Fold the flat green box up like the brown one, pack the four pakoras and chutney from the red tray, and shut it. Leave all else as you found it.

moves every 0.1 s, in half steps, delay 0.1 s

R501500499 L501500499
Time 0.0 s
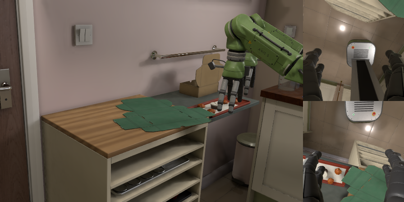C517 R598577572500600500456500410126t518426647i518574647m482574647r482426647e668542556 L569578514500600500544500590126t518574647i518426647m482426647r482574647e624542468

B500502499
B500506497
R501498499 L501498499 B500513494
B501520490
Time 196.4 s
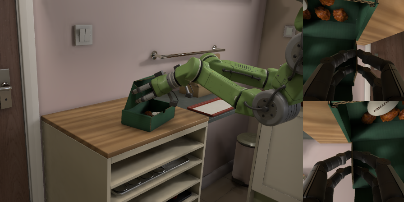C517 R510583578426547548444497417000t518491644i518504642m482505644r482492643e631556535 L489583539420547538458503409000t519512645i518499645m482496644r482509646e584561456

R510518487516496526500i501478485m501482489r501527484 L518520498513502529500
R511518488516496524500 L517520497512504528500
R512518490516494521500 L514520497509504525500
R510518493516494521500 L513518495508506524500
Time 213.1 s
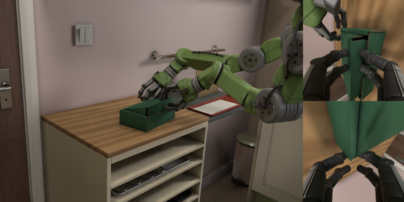C517 R494600590434572481458443430013t519486647i518515647m482515647r482486647e600545559 L517592559432558545548581468019t518518645i518483646m482483645r482521646e587561458

L498498496490500482500t500501500i500498500m500499500r500501500
Ri500499499 L498498496484502476500t500502501i500497501m500498501r500503501
Rt500501500 L498498496481502474500t500503500i500497500m500497500r500504500
L498496496482500472500t500501500i500499500m500499500r500502500
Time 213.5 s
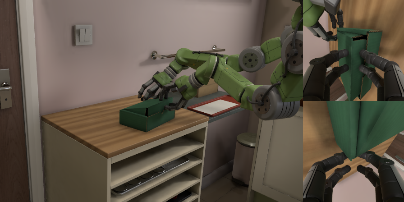C517 R494600590434572481458443430013t518486646i518515647m482515647r482486647e600545559 L517592558439568541556573462021t518519645i518482645m482482646r482520645e585559462

Ri500499500 L498498496481500471500t500502500i500498500m500499500r500502500
L500498494481500471500i500498500m500498500r500501500
Rt500500501 L503498494481502471500r500499500
L503500494482502472500i500498501r500499500
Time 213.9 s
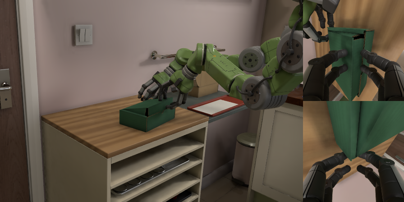C517 R494600590434572481458443430012t518486646i518515646m482515647r482486647e600545559 L517592558455584531569554453026t518521646i518480646m482480646r482523646e580555471

L501502496482500475500m500501500
L503506494484500476500i500501500
Rt500500499 L506508494484500476500m500502500
L506516494482500475500m500503500
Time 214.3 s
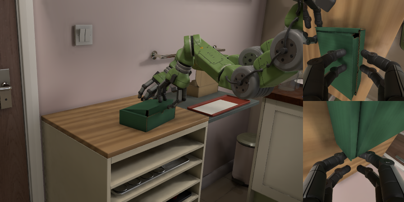C517 R494600590434572481458443430013t518486647i518515647m482515647r482486647e600545559 L518593557472594519577534446029t518522646i518477646m482477646r482522646e573549479

L506524494481500471500i500503500
L504522496485500475500m500504500
Li500504499
Lm500501500
